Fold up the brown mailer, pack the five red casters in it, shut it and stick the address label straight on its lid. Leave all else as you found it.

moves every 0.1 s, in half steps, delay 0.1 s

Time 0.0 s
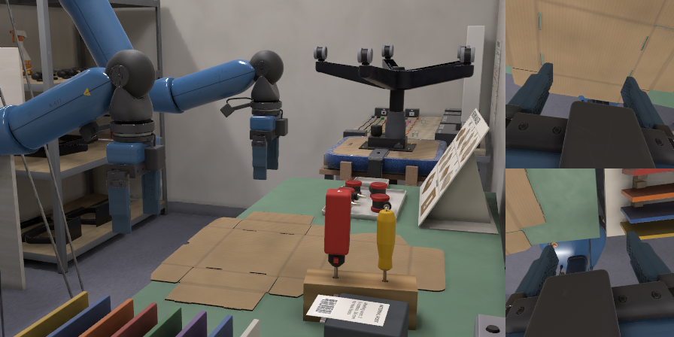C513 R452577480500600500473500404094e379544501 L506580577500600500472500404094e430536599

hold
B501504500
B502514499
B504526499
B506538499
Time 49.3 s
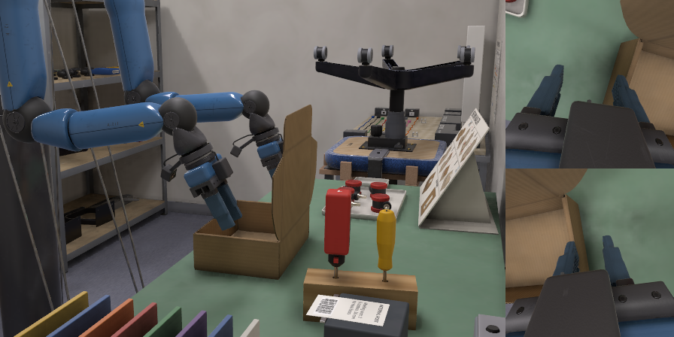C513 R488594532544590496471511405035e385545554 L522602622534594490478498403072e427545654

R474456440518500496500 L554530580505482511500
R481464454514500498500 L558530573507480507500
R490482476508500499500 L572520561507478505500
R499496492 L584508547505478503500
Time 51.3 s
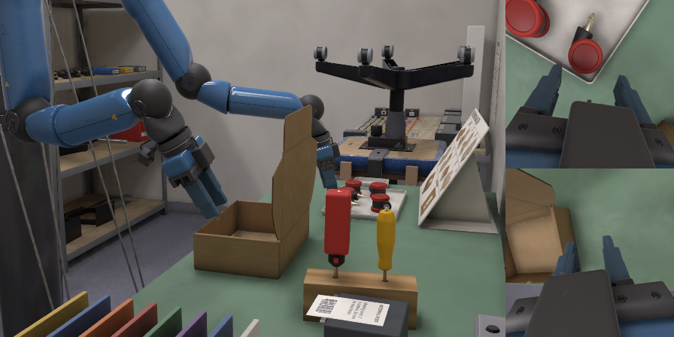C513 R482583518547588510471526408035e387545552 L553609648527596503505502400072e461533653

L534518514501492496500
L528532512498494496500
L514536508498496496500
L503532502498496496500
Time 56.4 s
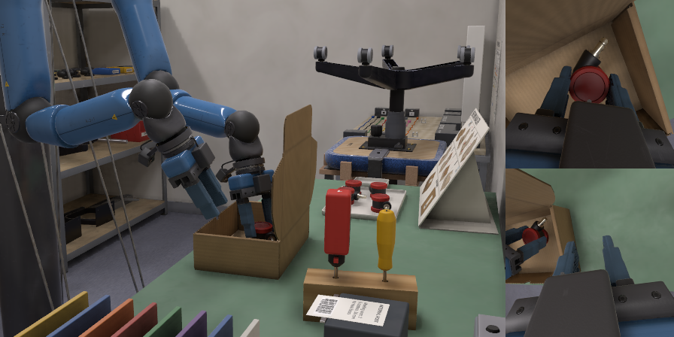C513 R482584517547588510471526408035e387545552 L504612556518595475419500441049e441537629

L505536496
L503524500500498500513
hold
L500502500
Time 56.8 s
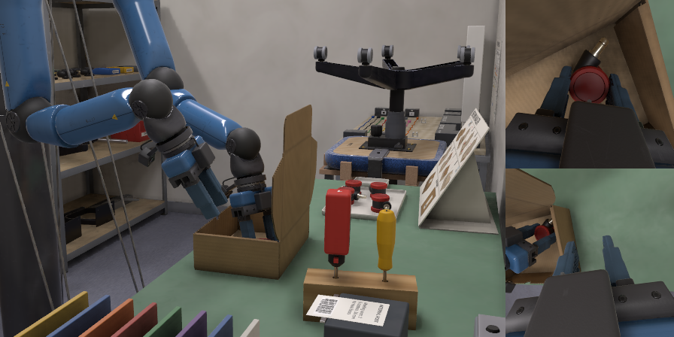C513 R482584518547588510471526408035e387545552 L504618556518595475420500441049e443535626

hold
hold
hold
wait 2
L499478502
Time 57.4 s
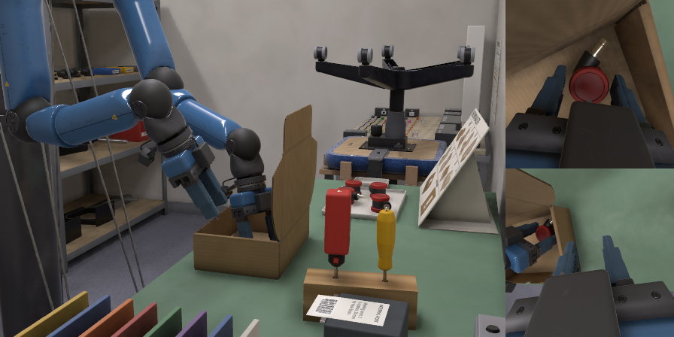C513 R482584518547588510471526408035e387545552 L504618556519595475420500440062e443535626

L499456509497498500510
L502440531496492502500
L506434558497488505500
L510444579498484506500
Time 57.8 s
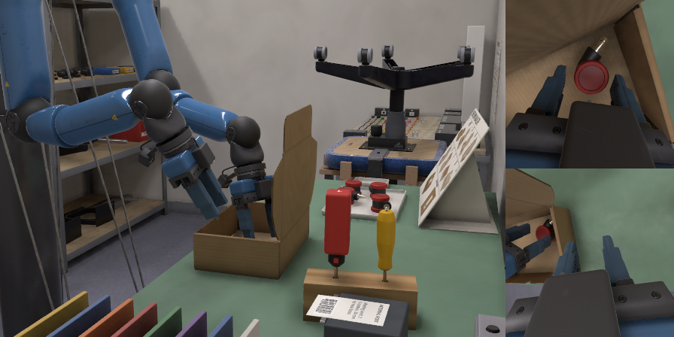C513 R482584517547588510471526408035e387545552 L505610559519595474421499438062e440538631

L516458592501482508500
L517468598501482508500
L517472598501482508500
L517478600501482508500
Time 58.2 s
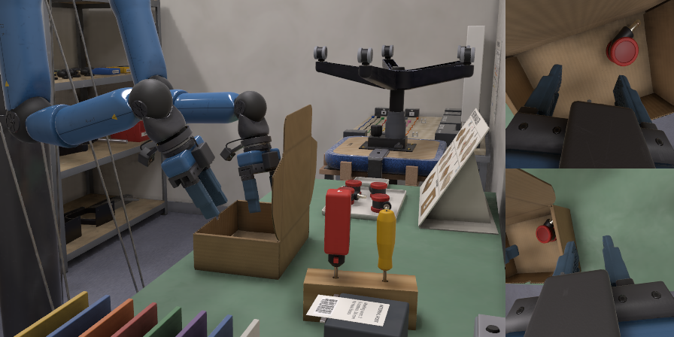C513 R482583518547588510471526408035e387545552 L508600578517596476430494429072e435542642

L519482602500482510500
L521488601503482510500
L526496602506484509500
L529500601507484507500
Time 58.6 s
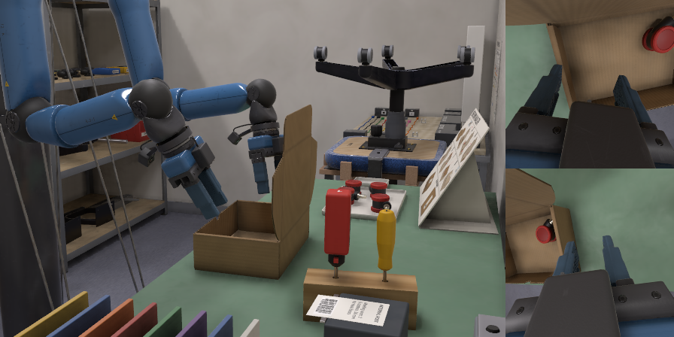C513 R482584518547588510471526408035e387545552 L512595600513597478441490420072e433543648

L531502601508482506500
L531504601509482504500
L531506601508482503500
L533508599506480502500
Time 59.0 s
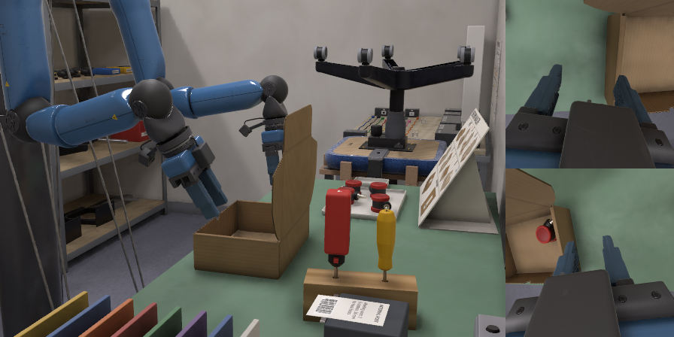C513 R482584518547588510471526408035e387545552 L519596622511598485452492413072e436543652

L532508596506482499500
L528510581504484498500
L520510561503488500500
L510504534503494500500
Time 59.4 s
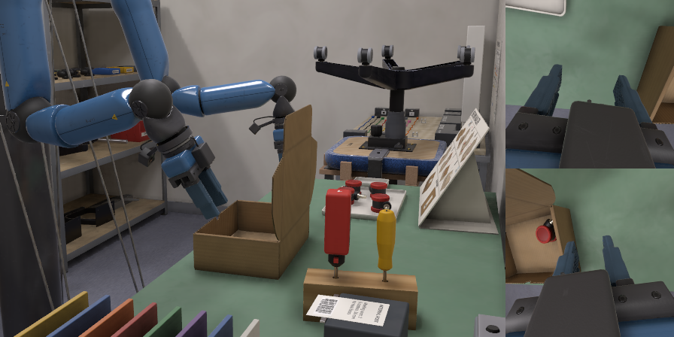C513 R482584518547588510471526408035e387545552 L526598644512599490465494406072e440542656

hold
L500500500
hold
B500500499
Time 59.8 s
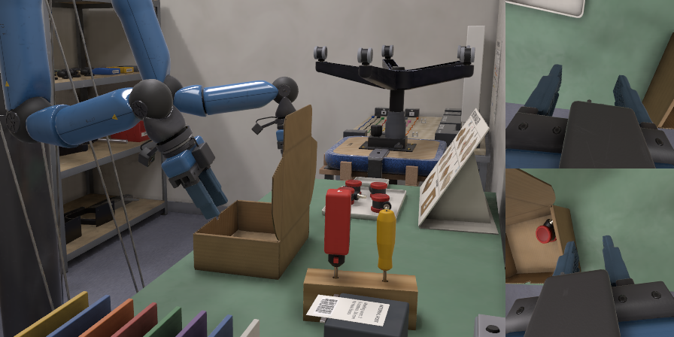C513 R482584518547588510471526408035e387545552 L527599647513599491467495406072e440542656

B500505494
B499515486
B498527476
B498536468
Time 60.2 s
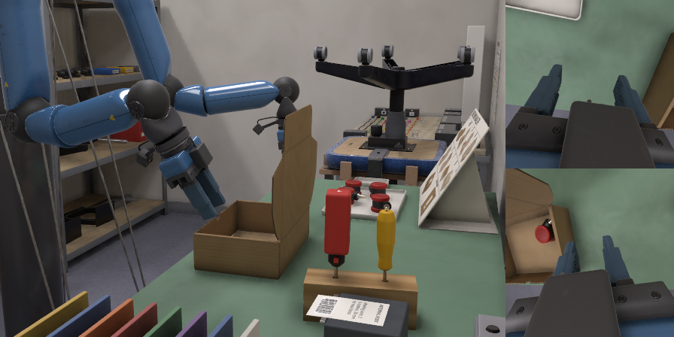C513 R481584517547588509469526409035e386545555 L529598646513599491465496406072e442542658

B499544461
B499548457
B499550454
B499550454
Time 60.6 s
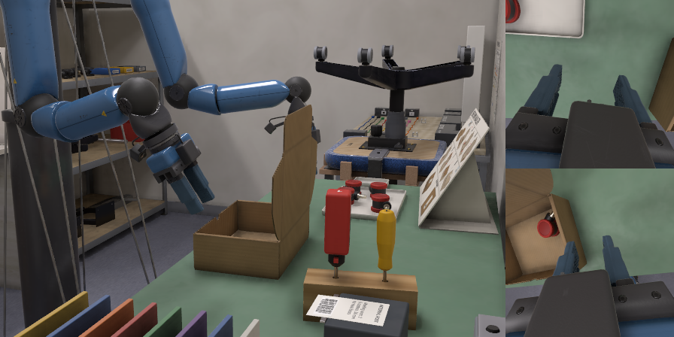C513 R474583525548588503459526413035e385545573 L537599647511599489454496411072e452542668

B499547457
B498540463
B498532470
B499523478
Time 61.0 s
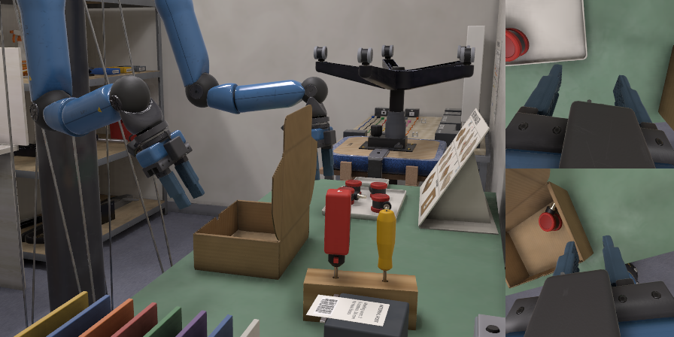C513 R469583533548588497448525419035e386545592 L546599646510599488443495418072e464542678

B500513488
hold
hold
hold
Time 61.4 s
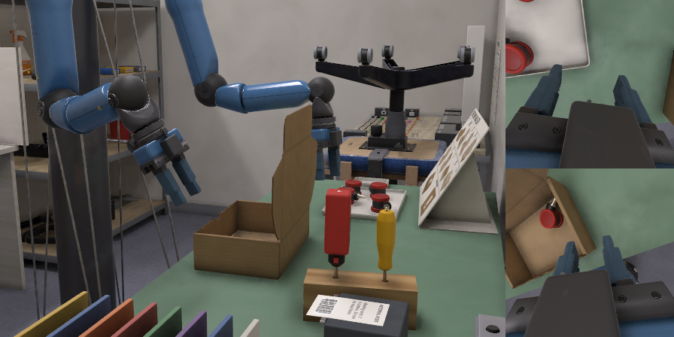C513 R467583536548588495444525421035e387545598 L550599646509599487440495420072e469542681

hold
hold
L502500504
hold
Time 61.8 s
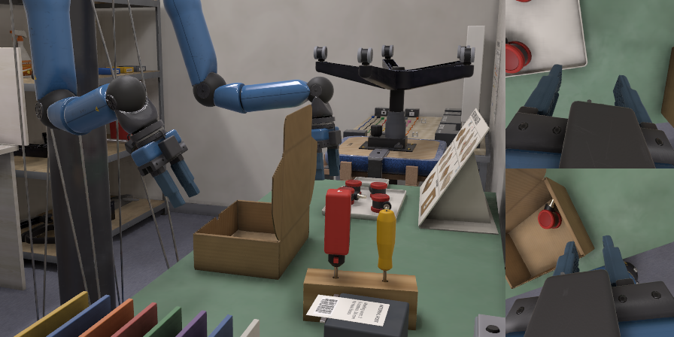C513 R467583536548588495444526421035e387545598 L549599645509599487440496420072e469542681

hold
hold
L511506515503496500500
L525514537504490501500
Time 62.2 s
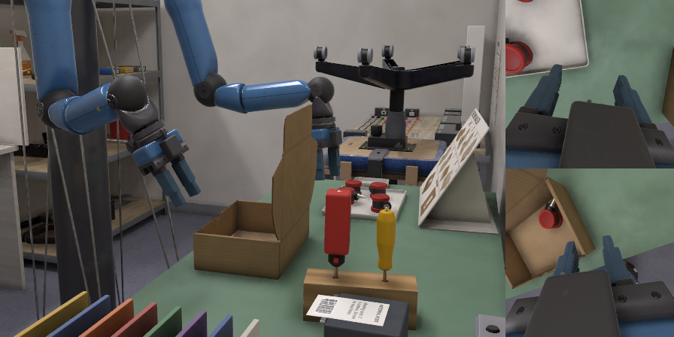C513 R467584536548588495444526421035e387545598 L550599645509599488440496420072e470542681

L533522553505486503500
L536528563505484503500
L539528567505484503500
L536522567505484506500
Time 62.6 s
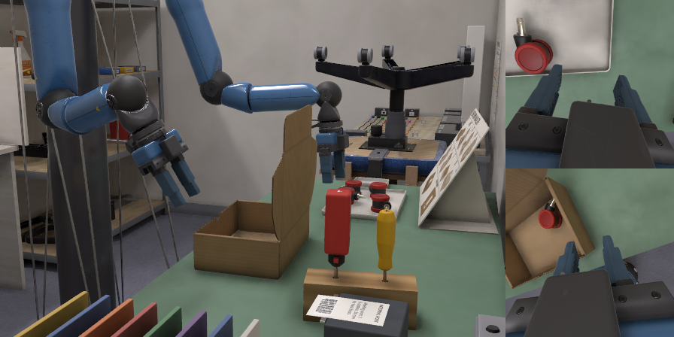C513 R467583536548588495444526421035e387545598 L556603656509599492448497415072e474540682

L533512558505488503500
L525508545504490501500
L513504524
L504500508
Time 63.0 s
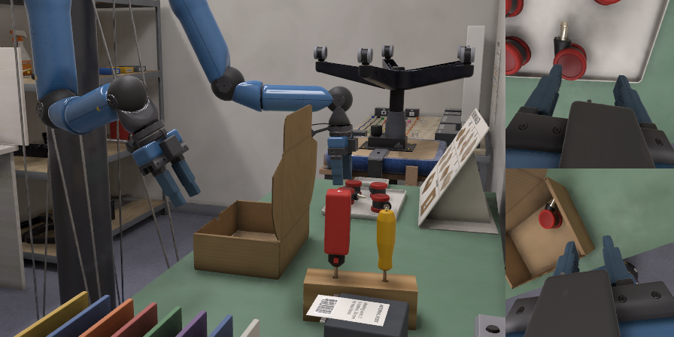C513 R467584536548588495444526421035e387545598 L563607668506600496457499410072e482538684

L500498500500500500500
hold
L500502503
L507510515500498500500
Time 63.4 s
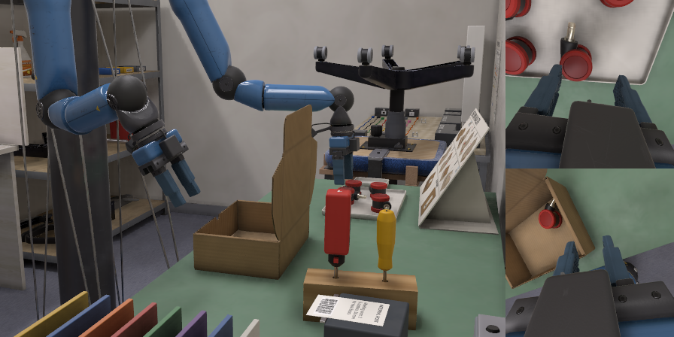C513 R467584536548588495444526421035e387545598 L564607669506600496457499410072e482537684

L514522525502496501500
L514538522502496501500
L509548511501496498500
L503540502
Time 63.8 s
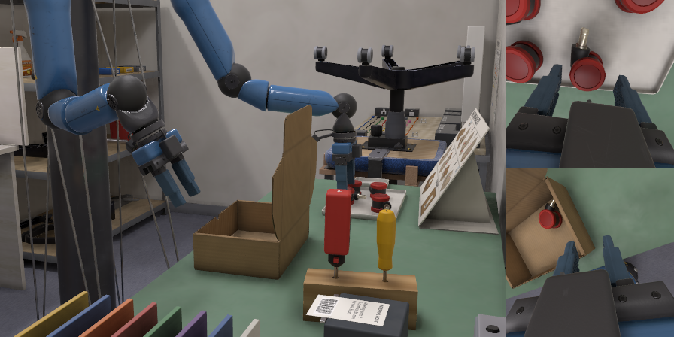C513 R467584536548588495444526421035e387545598 L567616674506600497460500408072e487535684

L500524500
L498510499
hold
L500500500
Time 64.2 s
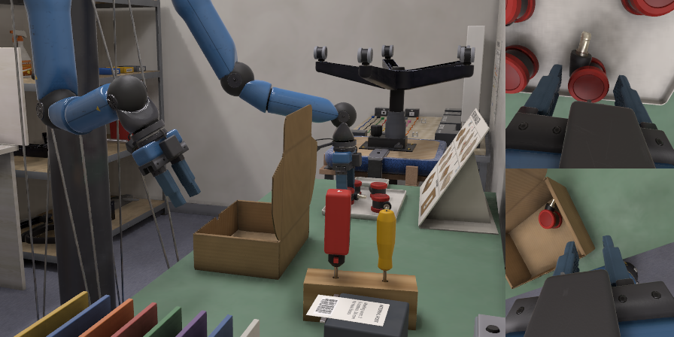C513 R467584536548588495444526421035e387545598 L567619673506600497460500408072e488535684

L499500502500500500468
hold
L500500500
hold
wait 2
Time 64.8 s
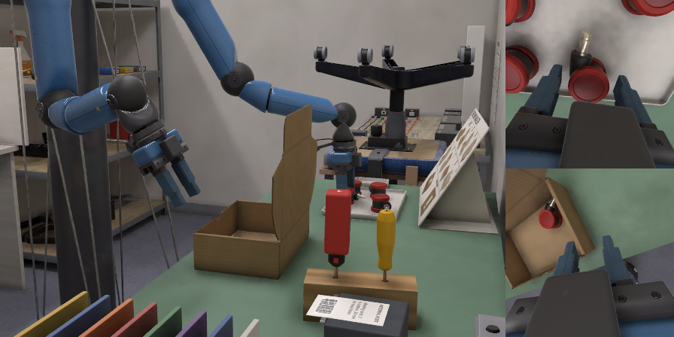C513 R467584536548588495444526421035e387545598 L567619673506600497460500408072e488535684

hold
hold
hold
hold
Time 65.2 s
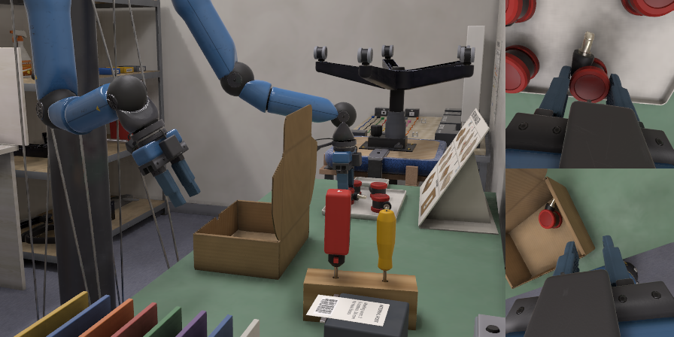C513 R467584536548588495444526421035e387545598 L567619673506600497460500408050e488535684

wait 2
L498476499
L492452494500500503500
L472440478501502506500
L449442459501506508500
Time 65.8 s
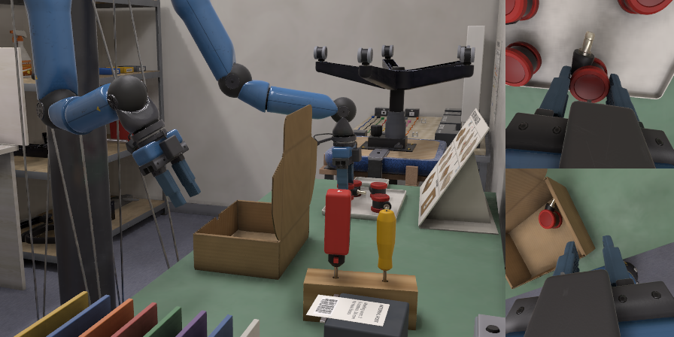C513 R467584536548588495444526421035e387545598 L566614673506600498460500408049e485536684

L429464445503508510500
L417486434502510511500
L414496431500512510500
L415496433501514508500
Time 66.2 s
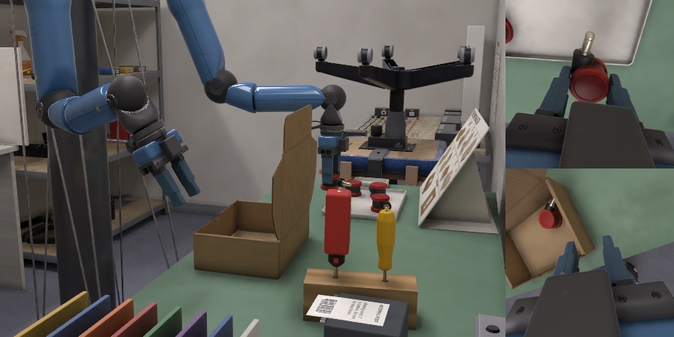C513 R467584536548588495444526421035e387545598 L551605662499600499455499411049e475540682

L415494433501518508500
L415488433501520506500
L418480429500524503500
L423472428502526501500
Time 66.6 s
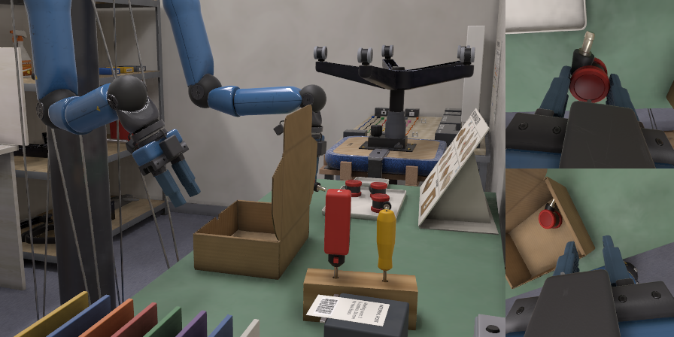C513 R467584536548588495444526421035e387545598 L530603645494600502442498418049e461544681

L431468424501526498500
L440466418500524497500
L452466409497522498500
L461470403495518497500
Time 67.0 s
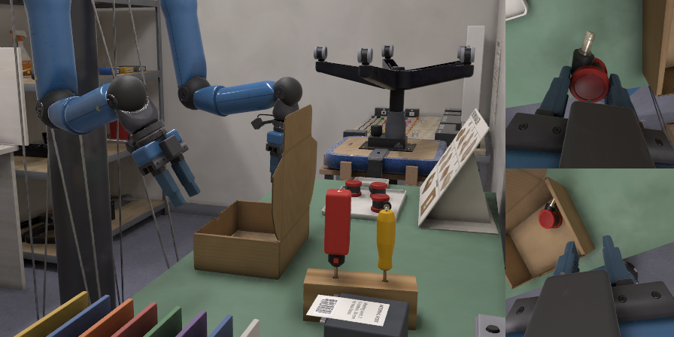C513 R467584536548588495444526421035e387545598 L517597631497600504429500429049e458544679

L468476396493514495500
L472482394493512495500
L470490393492512497500
L466500395491514499500
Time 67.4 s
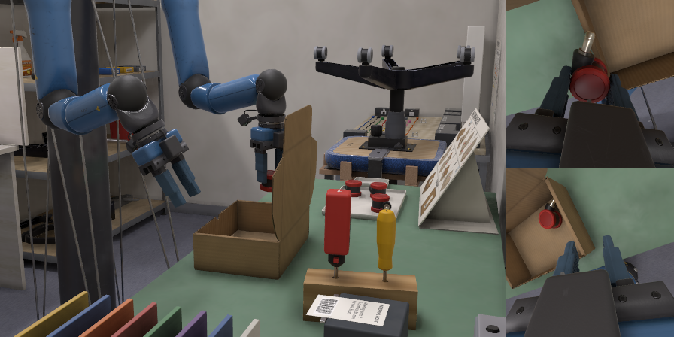C513 R467584536548588495444526421035e387545598 L509592609500600500421501438049e460542671

L463508397491514499500
L459514399493516500500
L456522400493516500500
L453530403493516500500
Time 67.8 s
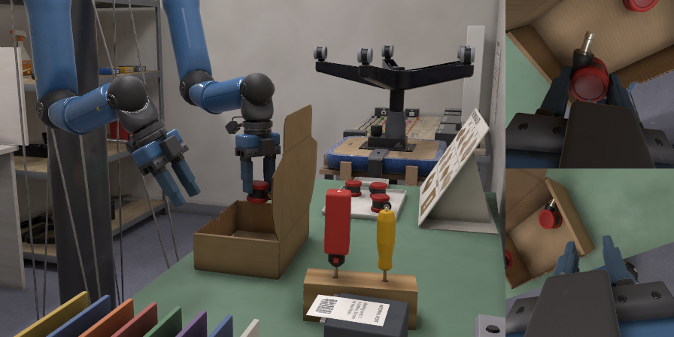C513 R467584536548588495444526421035e387545598 L501593586501600496415498447049e462539659

L453538410494518501500
L456546417496518499500
L465558436497514498500
L474566457500510497500
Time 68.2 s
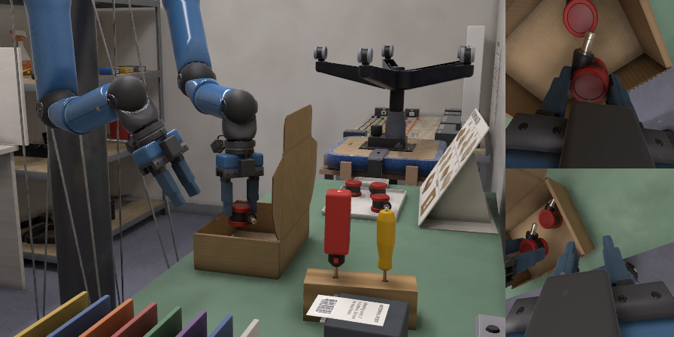C513 R467584536548588495444526421035e387545598 L490602567500600493409497459049e462532645

L485562480500506497500
L495550494500502497500
L499534502501502498500
L499520502501502498513
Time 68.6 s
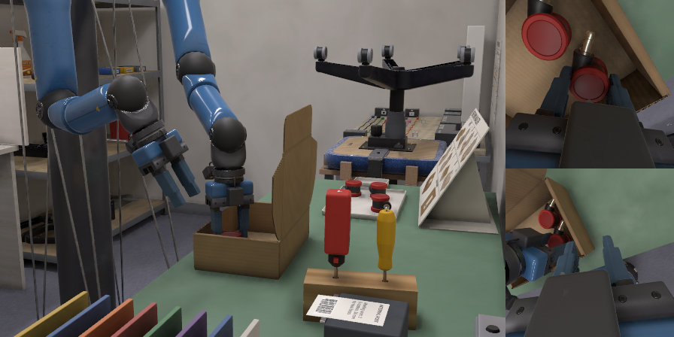C513 R467584536548588495444526421035e387545598 L486616561502600493407499463049e463526635

L500510500
L500502500
hold
hold
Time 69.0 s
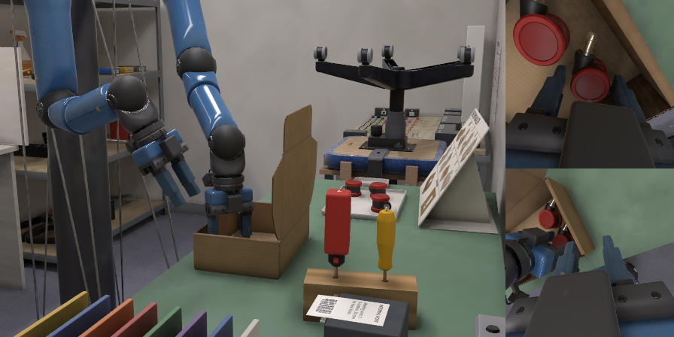C513 R467584536548588495444526421035e387545598 L486618561502600493407500464062e463524633

hold
hold
hold
L502500501
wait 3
L500476503502498501500
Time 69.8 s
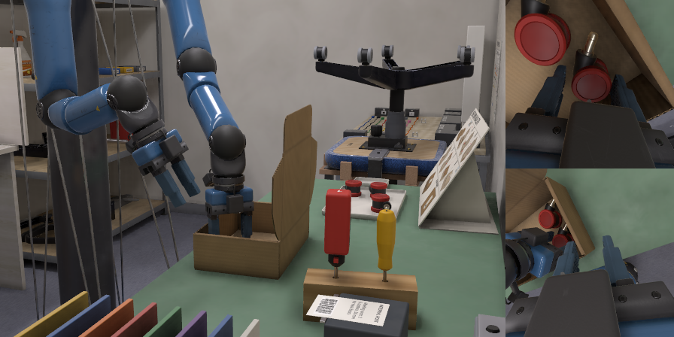C513 R467584536548588495444526421035e387545598 L487618561502600493407500464062e464524633

L503454510500498503510
L517444532499498502500
L531442554500496500500
L541450573500494500500
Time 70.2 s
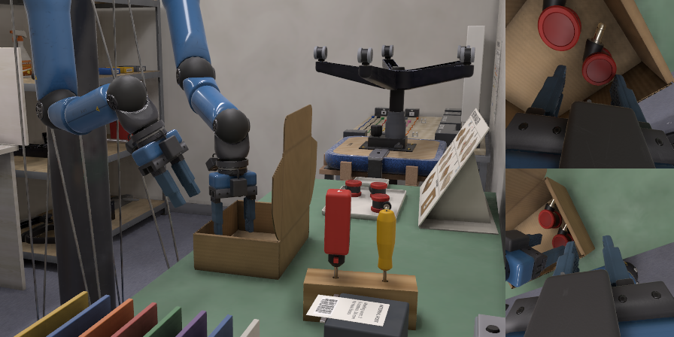C513 R467584536548588495444526421035e387545598 L489609566501600493407499462062e462530641

L549460584500496500500
L550468589501496498500
L550472589501494498500
L549478594501492498500
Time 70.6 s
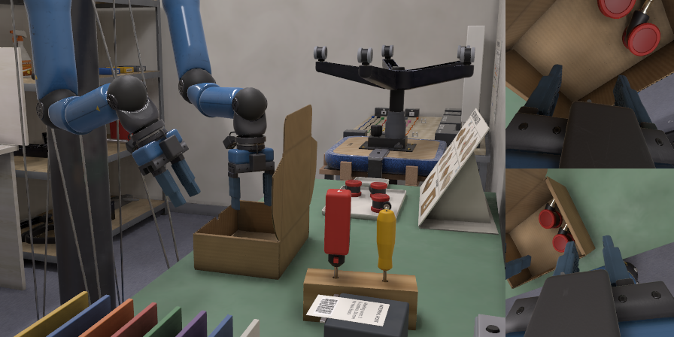C513 R467584536548588495444526421035e387545598 L501599586502600493409499458072e461539661

L547480597501490498500
L541486601500488500500
L539492601500486500500
L540500599500484500500
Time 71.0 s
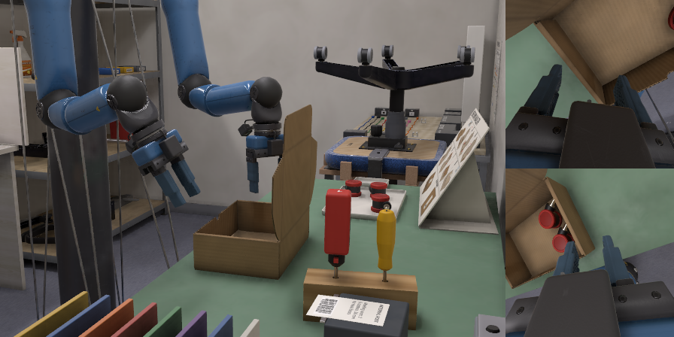C513 R467584536548588495444526421035e387545598 L511596608503600493413499450072e458543674

L544508597500484500500
L552514593498488499500
L560518589498490496500
L566518584499492494500
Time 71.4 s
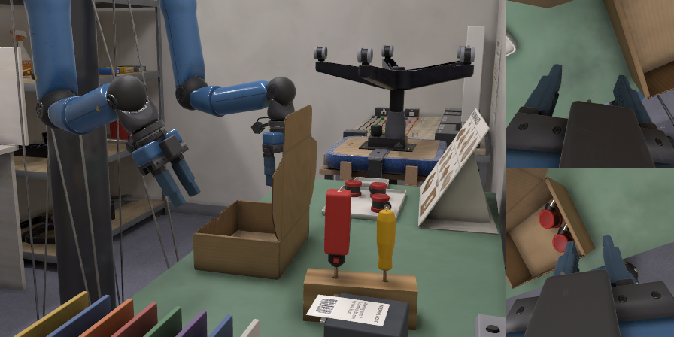C513 R467584536548588495444526421035e387545598 L520598626504600491418498443072e456544680

L568518580499494494500
L571518580497496493500
L573516581497496493500
L573514581497496493500
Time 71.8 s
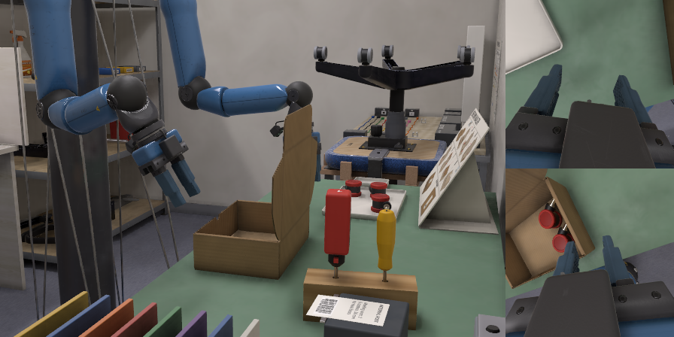C513 R467584536548588495444526421035e387545598 L535602644508599489421500439072e458544683

L571512580497496493500
L570510581499496494500
L570508584499496494500
L567508585498496496500
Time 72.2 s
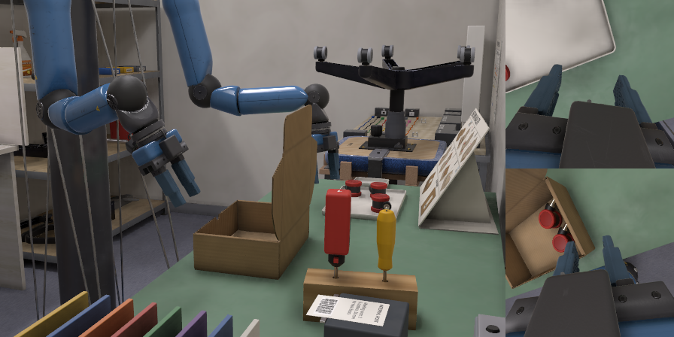C513 R467584536548588495444526421035e387545598 L551605661512598487422501437072e465543685

L563506587500494497500
L563506587500494497500
L561508587500494497500
L552508576500494497500
